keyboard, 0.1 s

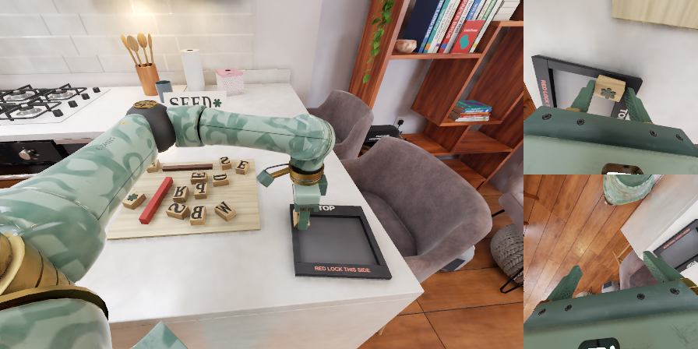R 336 179 2, 0 100 0, -83 0 56, 110. L 96 394 328, 6 100 0, 4 0 100, 54. Base. Head 34 39. Camera 433, 0 63 77, 100 0 0

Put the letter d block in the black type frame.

L> a12 r9 w8 e3
